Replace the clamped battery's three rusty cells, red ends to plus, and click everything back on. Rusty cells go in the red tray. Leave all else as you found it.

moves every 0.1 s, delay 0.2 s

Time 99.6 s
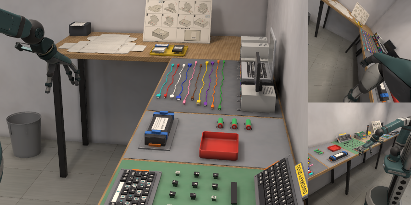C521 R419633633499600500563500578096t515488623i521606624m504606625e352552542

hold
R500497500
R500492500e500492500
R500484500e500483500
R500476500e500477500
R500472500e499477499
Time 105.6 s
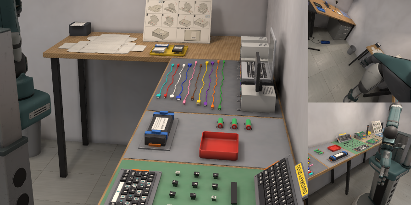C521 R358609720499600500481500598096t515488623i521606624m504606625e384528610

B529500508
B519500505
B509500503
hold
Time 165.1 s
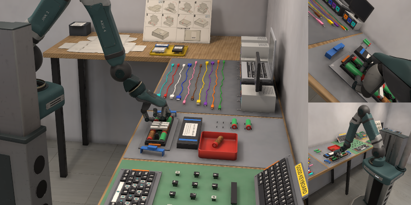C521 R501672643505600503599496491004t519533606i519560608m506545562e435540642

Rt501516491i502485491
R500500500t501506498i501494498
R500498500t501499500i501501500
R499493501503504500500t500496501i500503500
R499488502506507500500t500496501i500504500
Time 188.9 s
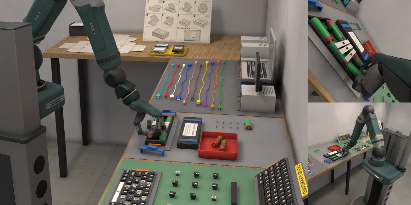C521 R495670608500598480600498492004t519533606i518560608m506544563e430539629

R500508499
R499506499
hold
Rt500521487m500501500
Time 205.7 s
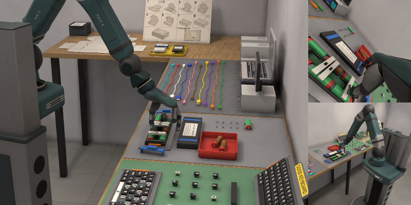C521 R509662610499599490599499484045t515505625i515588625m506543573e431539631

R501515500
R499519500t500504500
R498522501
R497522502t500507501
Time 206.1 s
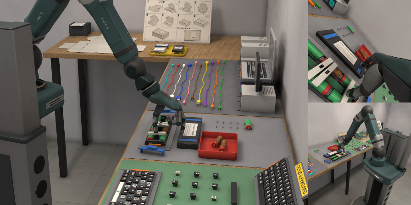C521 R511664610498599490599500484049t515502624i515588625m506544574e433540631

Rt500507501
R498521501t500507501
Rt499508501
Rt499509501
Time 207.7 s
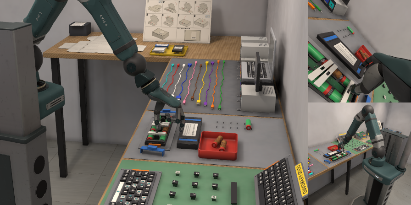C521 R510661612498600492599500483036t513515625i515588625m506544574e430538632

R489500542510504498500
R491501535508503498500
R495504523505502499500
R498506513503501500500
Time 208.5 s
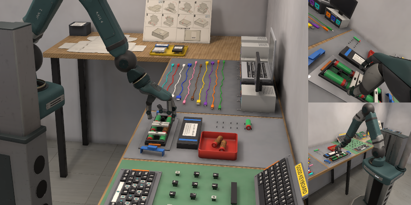C521 R504662634503600509597499475045t515506625i515588625m506544574e427536639

R500503500497497500500
R500504499496495500500
R499506498496495500500
R499509499
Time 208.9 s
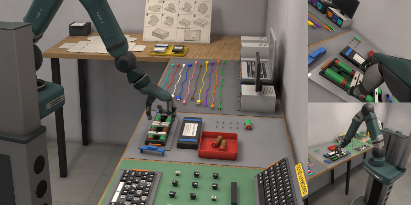C521 R504663634503600507598499478045t515506625i515588625m506544574e428536639

R499511500499499501500
R500508500
hold
hold
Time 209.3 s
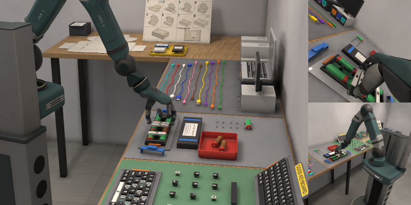C521 R504667634502600504598499482045t515506625i515588625m506544574e431538639

hold
Rt500504500i501495500
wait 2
Rt500503500i500495500
Ri500495500
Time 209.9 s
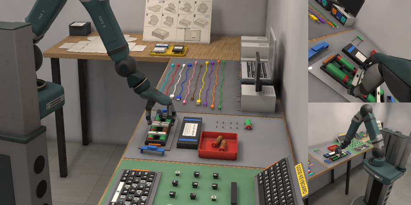C521 R504667634502600504598499482040t515509625i515584625m506544574e431538639

Rt500503500i500495500
Rt500501500i500498500
Rt500508499i500492499m500500498
Rt501514499i501487499m500500497
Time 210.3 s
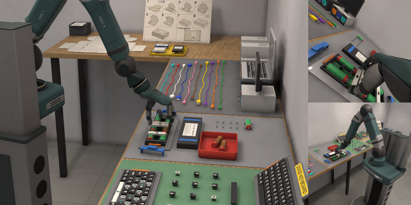C521 R504667634502600504598499482037t515510625i515580625m506544574e431538639

Rt501516498i501485498
R500497500t501517498i502483498m500500497
R500491500m500500497
R501488504m500500497
R502489512501499499500m500500497
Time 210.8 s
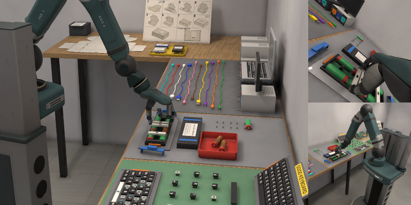C521 R504666634502600504598499482035t515512624i515579625m506544570e431538639

R503494522503499500500
R504497530504499500500m500500497
R504500529504499500500
R503504520503499500500m500500497
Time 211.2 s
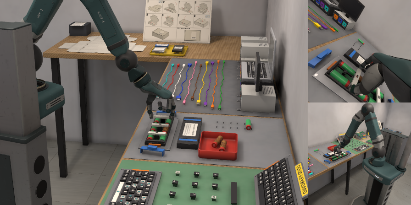C521 R505662641502600507599499484035t515512624i516579625m506544567e428536641

R501505511
R500504505
R500501502m500501498
hold
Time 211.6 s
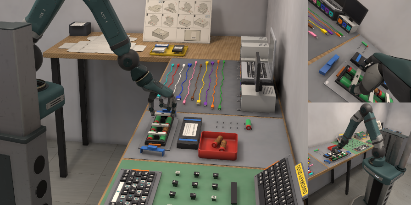C521 R506664647502599510599500485035t515512624i516579625m506544564e429537643

hold
hold
R500502500501501499500
R501505499501502499500
R501507499
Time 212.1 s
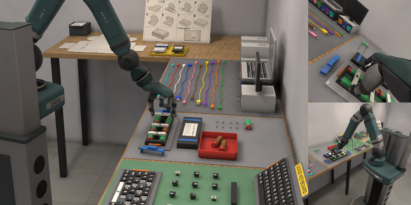C521 R506664647502599510599499485035t515512624i516579625m506545562e430537643

R501508499
hold
hold
hold
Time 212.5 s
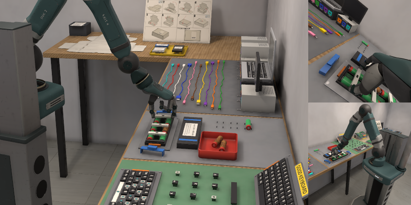C521 R506667647503599511599499483035t515512624i516579625m506545562e432539643

hold
hold
Rt501512499i500487498
R500500500t500504500i500496500
R500499500t500499500i500501500
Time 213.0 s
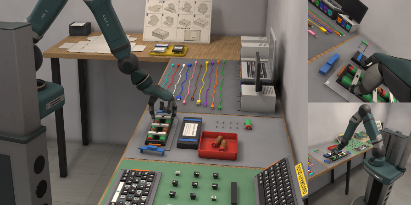C521 R506666647503599511599499483035t515512624i516579625m506545562e432538643

R500498500t500497500i501503500
R500493501t500495500i501505500
R501488500t500494500i500508500m500499505
R509487499t500496500i500506500m500499506
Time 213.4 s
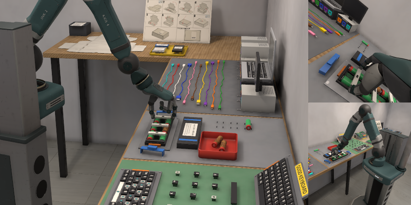C521 R506666647503599511599499483038t515510624i516581625m506545562e432538643

R518491497499499500500t500499500i499503500
R524499497m500500506
R523506497499499500500m500500506
R514512498
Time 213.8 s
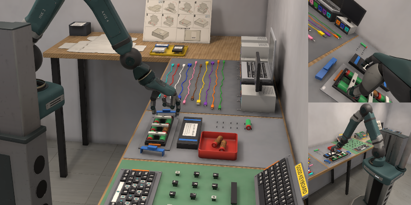C521 R511662646503599510599499484046t515505625i516588625m506544568e431538643

R506515499m500500503
R500518499
R499522500
R497523500t500505501
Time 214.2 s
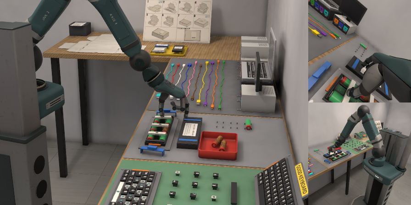C521 R516664645502599510599499484048t515503624i515588626m506544573e435540643

Rt500507501
Rt500507501
Rt500508501
Rt500509501
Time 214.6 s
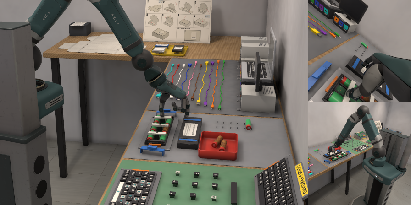C521 R517664645499599510599502484049t515502624i515588626m506544574e436541643

hold
Rt500510501
hold
R498520500t500511502
R498514500
R498507500499499495500t500511502
R498498499t500511501
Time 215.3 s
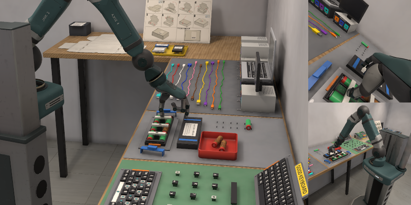C521 R516664645498599510599503484048t515503624i515588626m506544574e436541643

R497490497
R492489489498500496500
R483494480496500497500t500496499
R476499470495500499500t500493499
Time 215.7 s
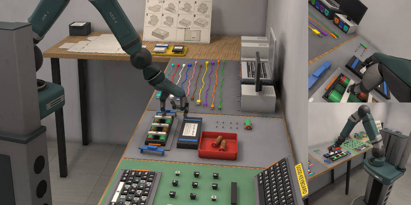C521 R515662645501600509599501485037t515513625i515588626m506544574e433540643

R473501466494500500500t500492499
R478504472495500500500
R485509481497500500500
R493514490498500501500
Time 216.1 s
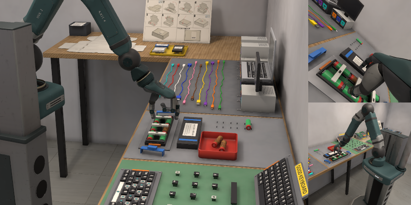C521 R505661632502600501599498485044t515507624i515588626m506544574e427536639

R498515495
R499510499
hold
R500500500
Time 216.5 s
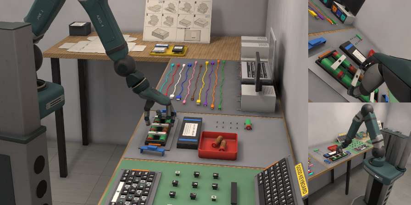C521 R503666629501600499599499485045t515506624i515588626m506544574e430537637

hold
hold
hold
Rt500506500i500496500
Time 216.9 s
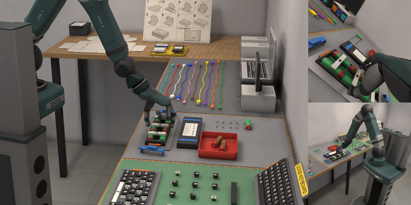C521 R503666629501600499599499485045t515506624i515588626m506544574e430538637

hold
Ri500496500
Rt500504500i500495500
Rt500503500
Rt500503500i500495500
Rt501509499i501490499
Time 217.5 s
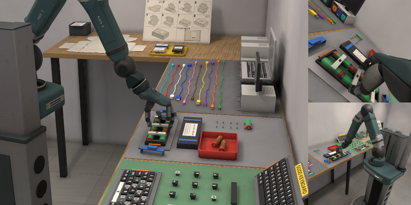C521 R503666629501600499599499485036t515512624i515582626m506544574e430538637

Rt502532493i503468493m500500497
Rt505551482i506450481
Rt506555477i508447476m500500497
Rt506557475i508445474m500500497
R500499500i508444473m500500497
R501498500t506555475m500500497
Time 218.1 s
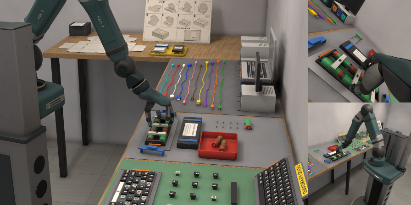C521 R503667629501600499599499485032t515515624i515581625m506544571e430538637

R502496499m500500497
R502494499
R502492499m500500497
R502490500
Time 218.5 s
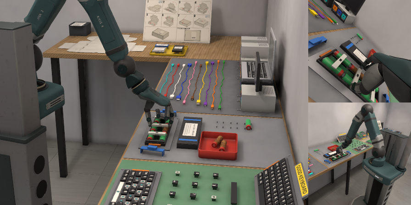C521 R503666629500600499599499485031t515517624i515582625m506544567e430538637

R502490500m500500497
R501495500t506549477i509438473m500501498
hold
hold
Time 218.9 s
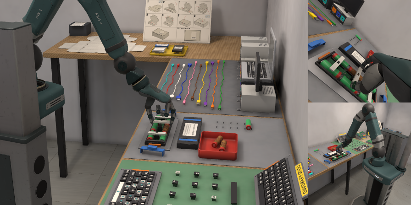C521 R503663629501600499599499485029t515521624i514587624m506544564e428536638

hold
R500496504t504542482i507443480m500501499
R501493510500498500500t503535487i506449485
R503494521500495500500t502528491i505455490m500501498
R505499530500493500500t501521495i503462494m500500499
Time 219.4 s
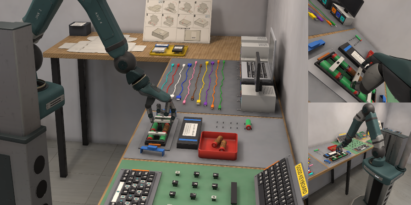C521 R503662630501600500599499485030t515521624i515587624m506545563e426535638

R505506528500493500500t501519496i501469496
R503511519500495500500t503522496i499475496
R501514510t504523496i501478496m500500501
R500514504t503522497i502479497
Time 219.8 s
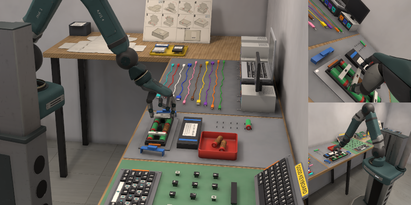C521 R505662639501600499600499493034t514514624i516580625m506546562e427536641

R500510501t502521497i502480497
Rt501520497i502481497
hold
Rt501519497
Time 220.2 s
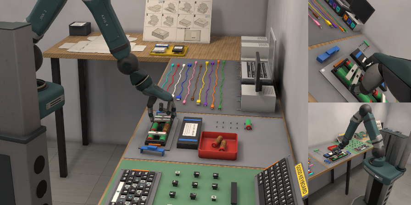C521 R505667641501600500600499495035t515513624i515580625m506546562e432538642

Ri501482497
Rt501514499i501488500m500499501
Rt500501502i500499502m500499503
Rt500488501i500513501m500498507
Rt500479500i500524498m500498508
R500501500t501481499m500500506
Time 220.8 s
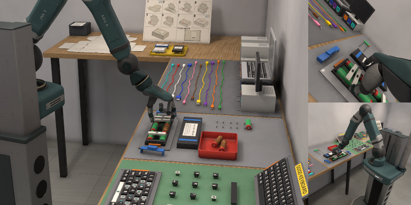C521 R505667641502600500600498495036t515512625i515582627m506545564e432538642

Rt500485497m500500506
Rt500492498i500504499
hold
hold
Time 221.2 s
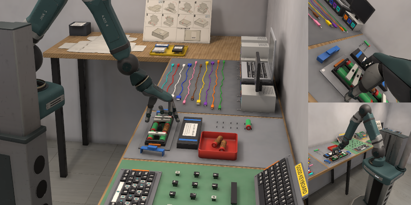C521 R505667642501600500600499495067t515491624i515603624m506543573e432538642

hold
R500494500t500516501i500489501
R500489499i500483500
R500485493500501501500t500514499i500484497
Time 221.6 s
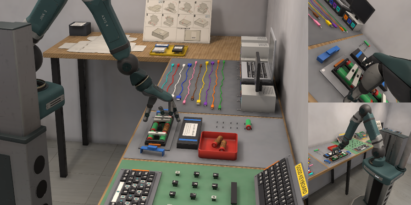C521 R505667642501600500600499495071t515488623i515605624m506543575e432538642

R501485484499503504500t500509494i500487488
R504490471499505507500t501511487i501488484
R506496461499506509500t501511484i501490486
R505500460499505509500t501510487i502490493
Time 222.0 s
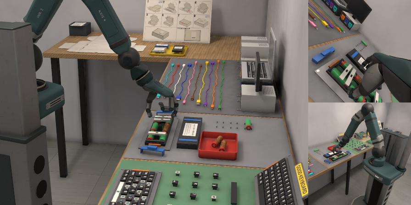C521 R505661637498600499600502493042t515507621i515583618m506543575e427536641

R504501466499504508500t500511493i501490498
R502503478500503505500t500510497i501488500
R501505488t501511499i500495500
R500505495i500495500
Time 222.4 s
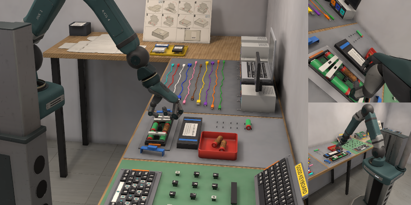C521 R507661623486599499598514485021t516520607i517570608m506543575e429537636

R499504498t501505500i500497500
R499504499500500500500t500501501i500499500
R500506500t500497500i501497499m500500499
R501509500t501500500i500499500m500501500
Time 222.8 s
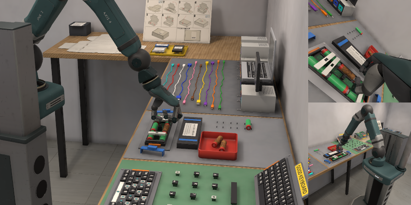C521 R507663621485599499598515485009t517530606i518564608m506543575e431539635

R500511500t500500499i500498499
R499512500t500505498i500495498m500500498
R500512500t500501500i500499500m499500500
R500513500t500504499i500497499m500500498
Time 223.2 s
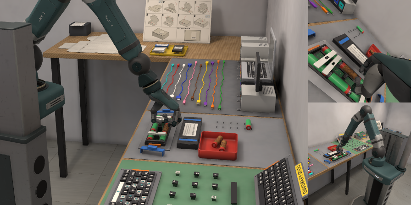C521 R507667621485599499598515485009t518529606i518563607m506544574e433540634

R500513500t500500501i499502501m500500501
R500511500
R499511500i500502502
R499510501i500502502
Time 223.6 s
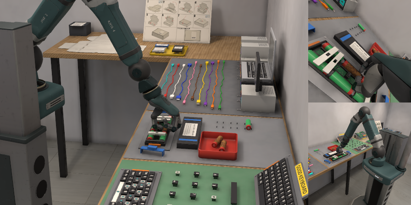C521 R507672621485599499598514484006t518532606i518561607m506544573e437542633

R498511501i499503503
R498512501i499504504
Rt500501500
Ri499505505
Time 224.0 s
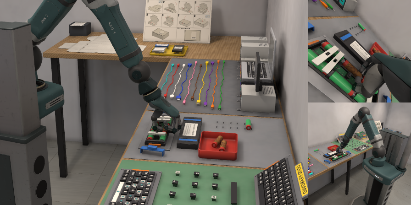C521 R507673621486599499598514484006t517531606i518560605m506544574e438544633

hold
Ri498506506
Rt501506498i499501503
Rt502515493i501492498m500500498
